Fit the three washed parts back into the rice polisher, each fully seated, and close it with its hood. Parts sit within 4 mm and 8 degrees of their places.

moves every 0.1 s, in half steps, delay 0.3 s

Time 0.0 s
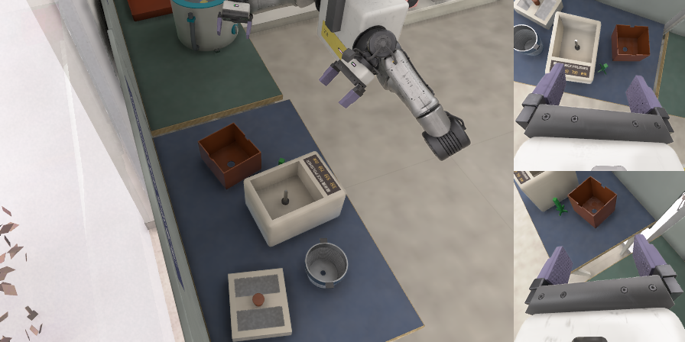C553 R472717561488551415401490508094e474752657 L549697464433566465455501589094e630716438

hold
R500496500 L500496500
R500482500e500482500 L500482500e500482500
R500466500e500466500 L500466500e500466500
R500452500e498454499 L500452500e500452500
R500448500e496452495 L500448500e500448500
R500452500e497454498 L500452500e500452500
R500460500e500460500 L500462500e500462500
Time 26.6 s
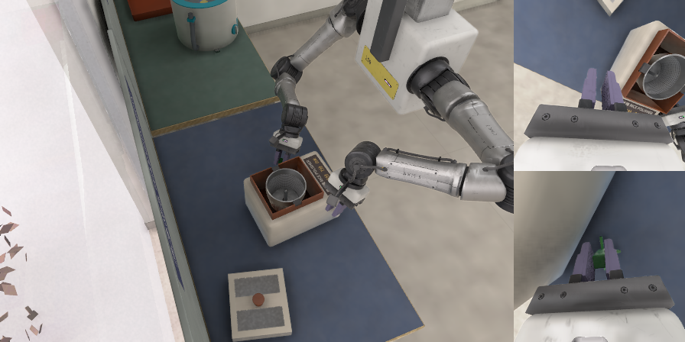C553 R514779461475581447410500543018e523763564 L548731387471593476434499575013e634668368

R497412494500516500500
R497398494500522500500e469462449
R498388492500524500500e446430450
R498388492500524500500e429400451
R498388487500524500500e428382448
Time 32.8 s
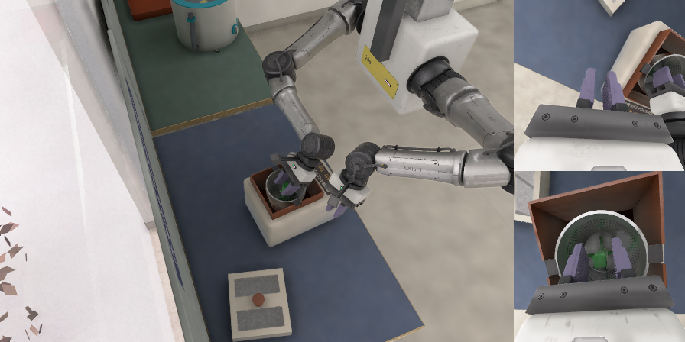C553 R515755421447581474456500590038e513715510 L549732387471593475433499574020e632657371

R490456533500504500500 L559560467495490504500e569570494
R487460550500506500500 L557560466495490504500e555534505
R480462569500506500500 L561564464495488504500e538498511
R477468586500506500500 L556564461495488501500
R473478600500508500500e451476583 L533560459495488501500
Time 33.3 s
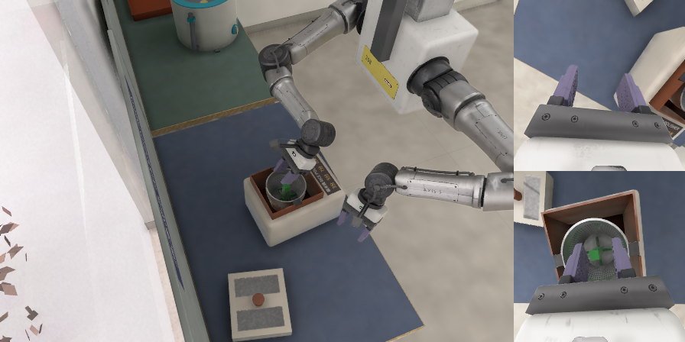C553 R514744426447581475458500591038e510710513 L562746379470591470428499569064e647673369

R473488600501510498500e456470583 L502548462496488502500
R474494587503510499500e465480575 L468530467496490502500
R479498576503508499500e475492562 L450518471495492501500
R482498570500508500500 L445512472495492501500e505690508
R480500577500508500500 L431512471496492502500e471682518
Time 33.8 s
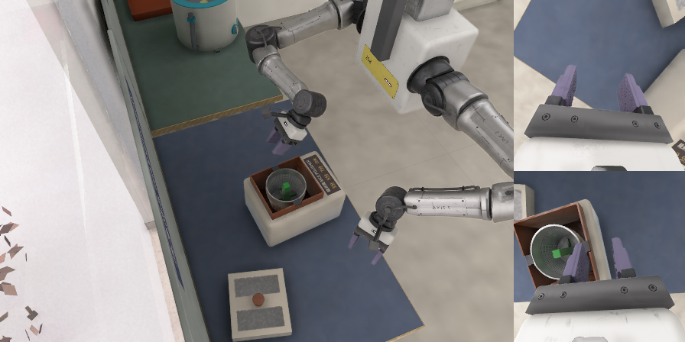C553 R507737449445581478464501593038e499705531 L570760368471588464421499561064e653677369

R478500580500506500500e481474572 L412508469496492502500
R477502575500506500500e482468573 L400510469496492502500
R480500565500506500500 L395510466494490503500
R488502548503504499500 L392510462494490503500
R493502531503504499500 L391510461494490503500
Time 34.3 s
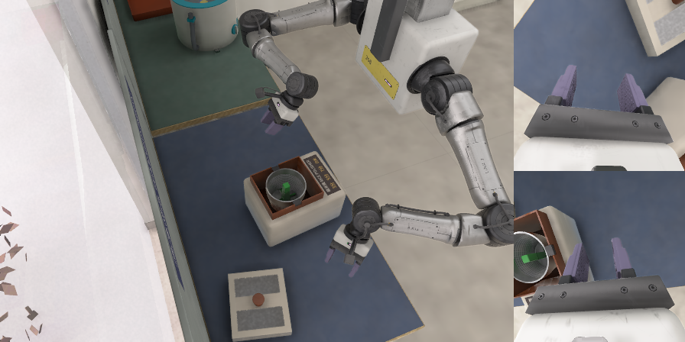C553 R502737469444581482470500595038e493702549 L551764360472587459417499555064e648721371

R495500516 L389508460494490503500
L389508460494490503500
L393508460494490503500
L397508462494490503500
L408508467495492501500e397498532
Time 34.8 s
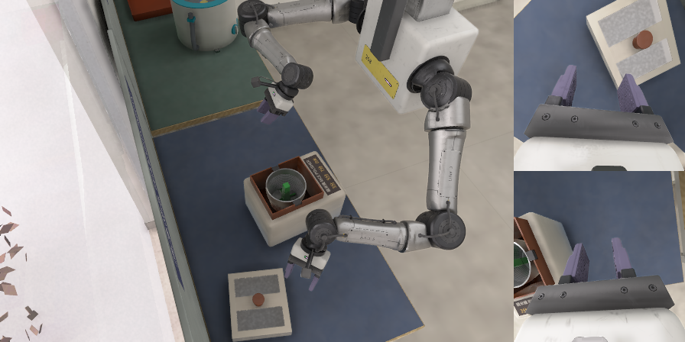C553 R500737479443581485473500596038e491700560 L522767351474584452412500547064e618739377

L424506471496494502500
L447504480496496502500
L467500485
L484500491497498501500
hold
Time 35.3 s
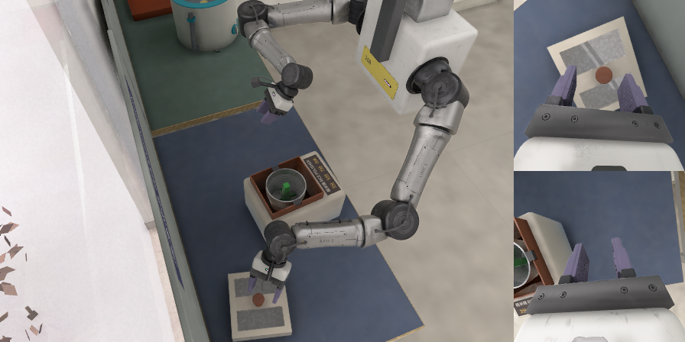C553 R500737479443581485473500596038e491700560 L499769342477582448409500541064e590739386

hold
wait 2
L499510497
L499522497
L498538499
L500546500
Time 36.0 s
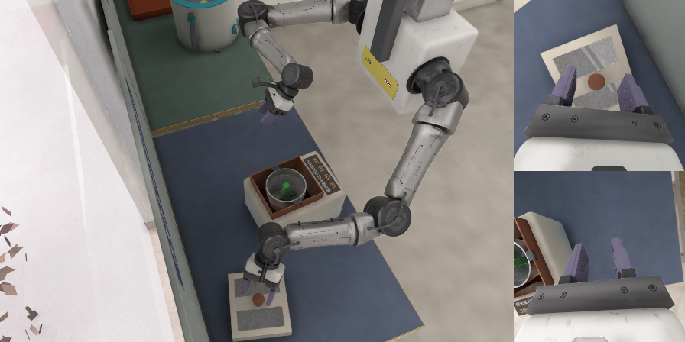C553 R500737479444581485473500596038e491700560 L496769341477581446408500540064e585738387

L498550499
L498546499499500502500
L498534499
L500522500
L501510498
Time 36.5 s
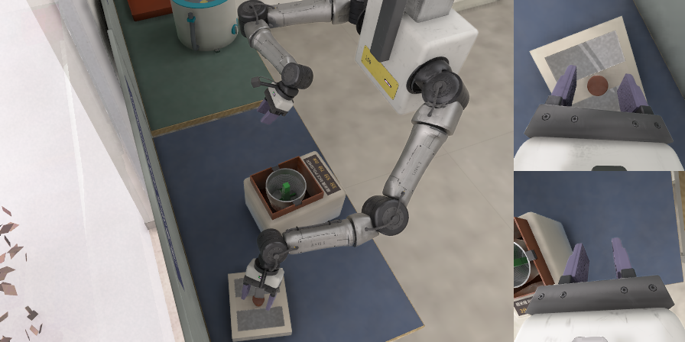C553 R500737479444581485473500596038e491700560 L495779341477581446408500540064e584740390

L500504500
hold
hold
L500500500500500500460
L500500500500500500460
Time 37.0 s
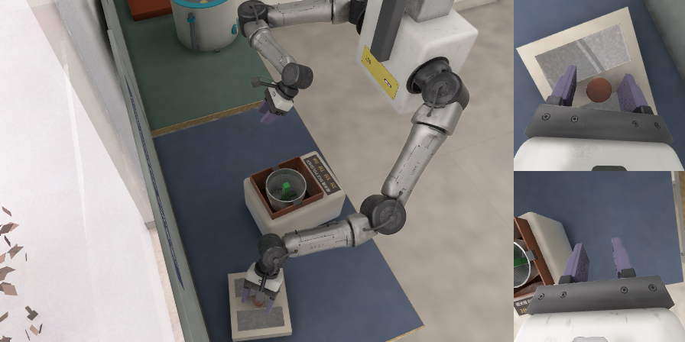C553 R500737479444581485473500596038e491700560 L495784340476581446408500540064e584742391

L500500500500500500460
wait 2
L500498500500500500460
L500498500500500500460
L500500500500500500461
hold
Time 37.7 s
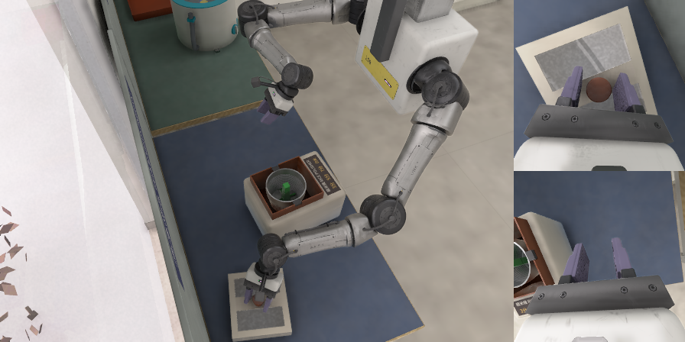C553 R500737479444581485473500596038e491700560 L495784340476581446408500540044e583742391

hold
L500492500
L500480500
L501458505500504500500
L502440513500508500500
L505422524500518500500
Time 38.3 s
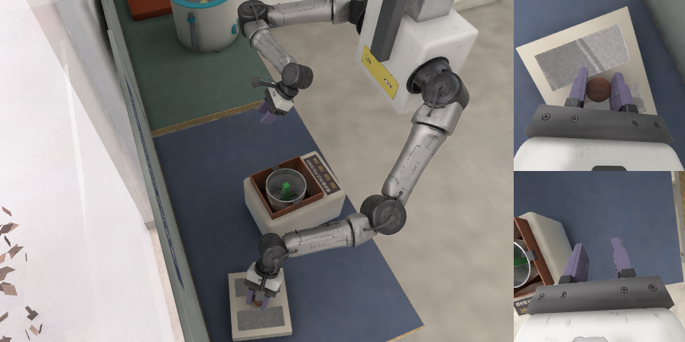C553 R500737479444581485473500596038e491700560 L495784341477581446408500540034e584742391

L504408533500528500500
L505398538500536500500
L506392541502536501500
L508392546502536501500
L509396552500538500500
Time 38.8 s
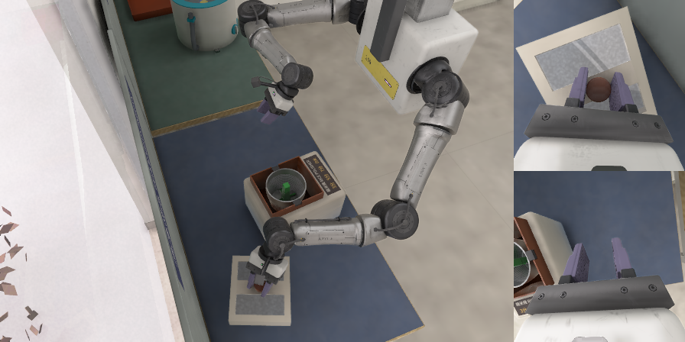C553 R500737479444581485473500596038e491700560 L496765347469581450416500554034e590739385

L512406558499540502500
L514418564499538502500e515482486
L516434575500536500500
L520446593500536500500
L524462605500536500500
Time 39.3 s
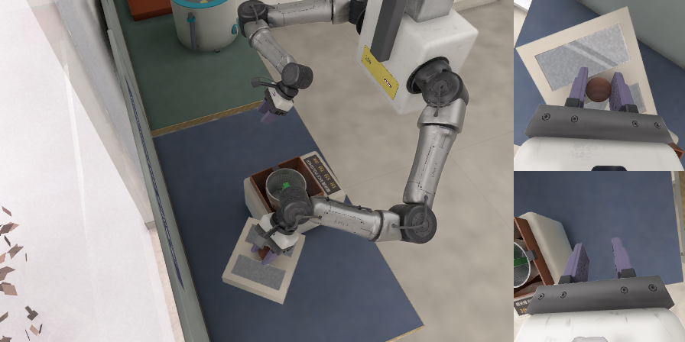C553 R500737479444581485473500596038e491700560 L499739360453581464439500579034e597731378

L526482613500536500500
L527498616501536498500
L529506617503534499500
L527508616502534501500e501522510
L526510613500536500500e495522513
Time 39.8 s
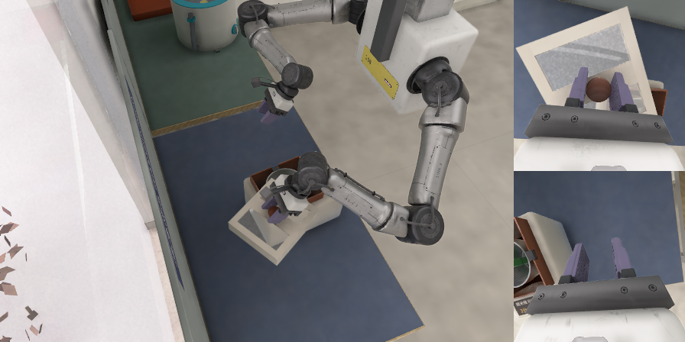C553 R500737479444581485473500596038e491700560 L505729386444581481468500595034e601730376

L525510603500534500500e492520514
L521508587500528500500
L515508565502520501500
L511504541502514501500
L506502522501508498500
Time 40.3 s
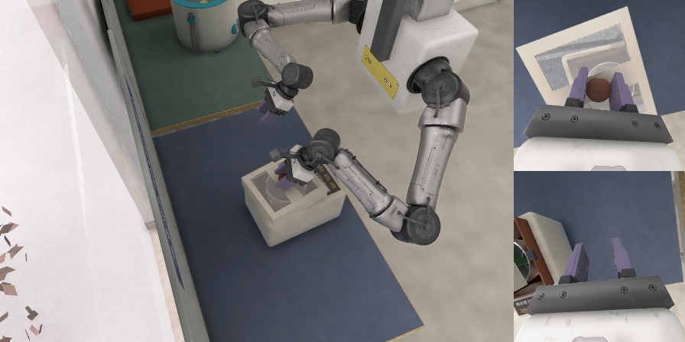C553 R500737479444581485473500596038e491700560 L512732415441581498498500600034e601734378

hold
L499498502
hold
hold
L500506500499500502500
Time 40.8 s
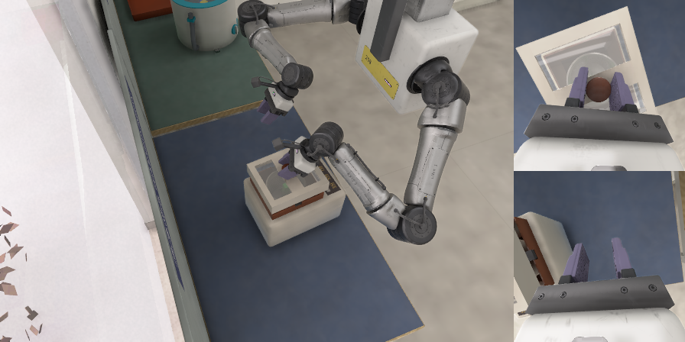C553 R500737479444581485473500596038e491700560 L515733423442581504506500600034e599736380

L500514500
L500520500
L500520500
L500520500
L500518500
L501520498
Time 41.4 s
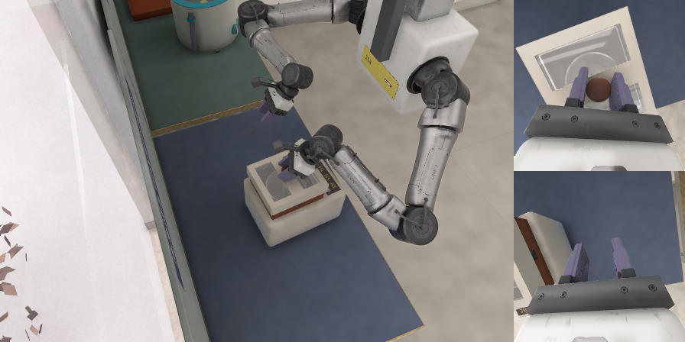C553 R500737479444581485473500596038e491700560 L514736423441581504507500600034e601737380

L500522500
L500520500
L500516500
L501512498
L501510498
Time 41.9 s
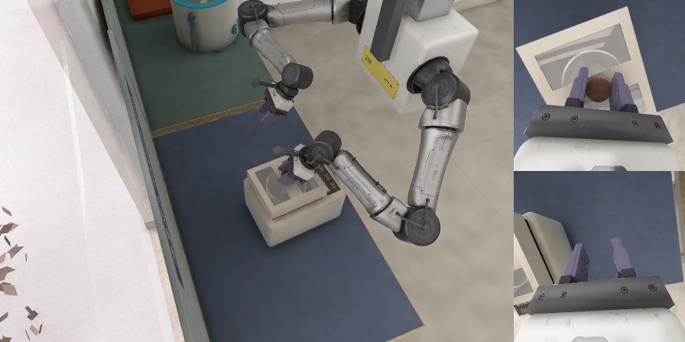C553 R500737479444581485473500596038e491700560 L514742423441581504507500600034e603740381

L500506500
L500502500502500501500
hold
hold
L498502499500500500522
hold
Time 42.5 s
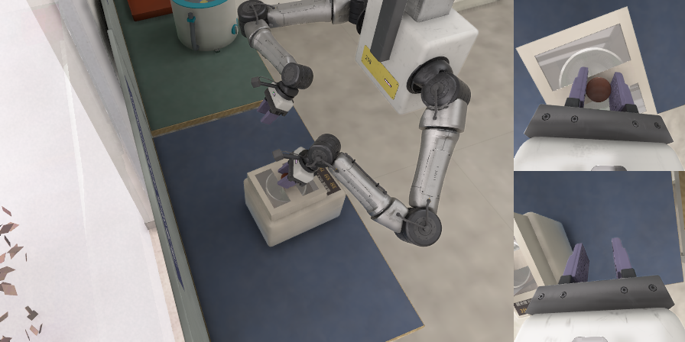C553 R500737479444581485473500596038e491700560 L514745423441581504507500600034e605741381

hold
L500502500
hold
hold
hold
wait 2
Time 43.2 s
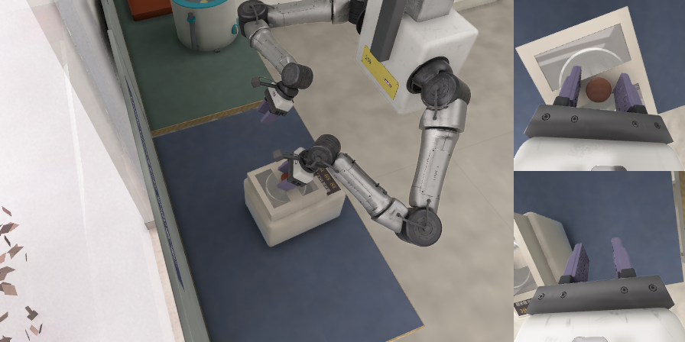C553 R500737479444581485473500596038e491700560 L514745423441581504507500600056e605741381

hold
L500488500e496502502
L500472500
L502450501
L507430500
L517414498
L529412498e481462484
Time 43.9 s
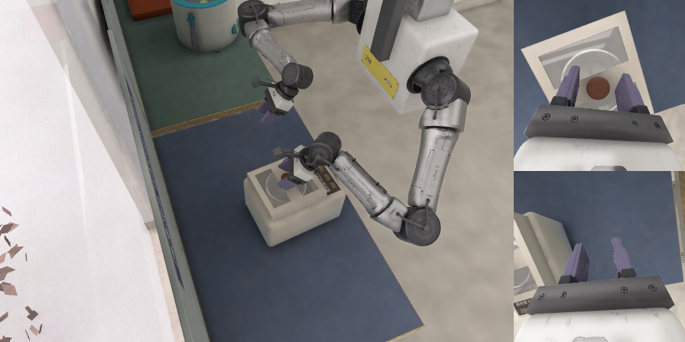C553 R500737479444581485473500596038e491700560 L514742423441581504507500600056e604741381

L539428497e495468485
L541452497
L534474497
L523490500
L512498500
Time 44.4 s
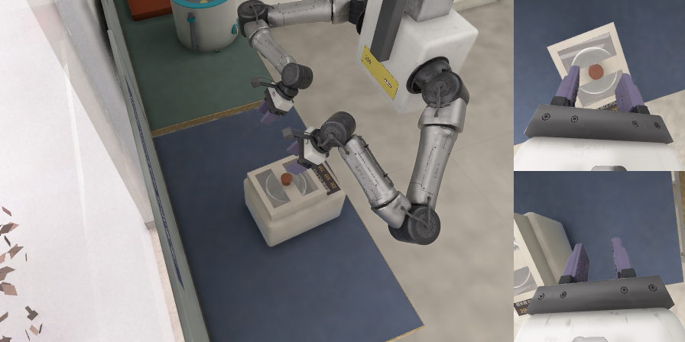C553 R500737479444581485473500596038e491700560 L521721422441580504506500600056e599732377

hold
hold
hold
hold
hold
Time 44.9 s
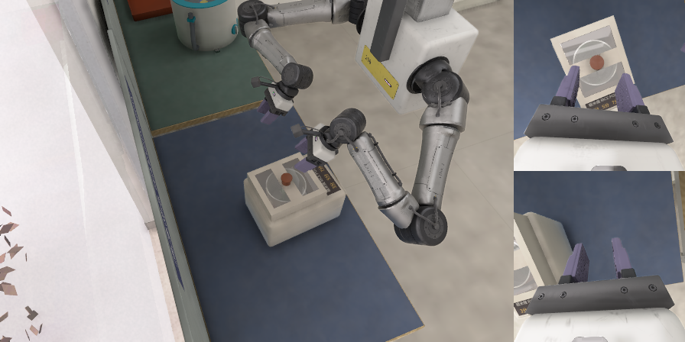C553 R500737479444581485473500596038e491700560 L526719422441580504507500600056e602729375

hold
hold
hold
hold
hold
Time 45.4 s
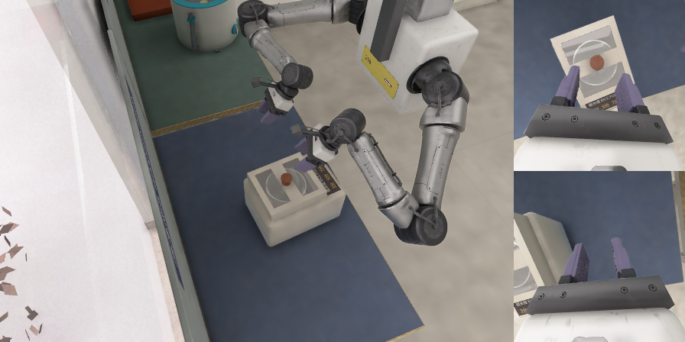C553 R500737479444581485473500596038e491700560 L526719422441581504507500600056e602729375

done
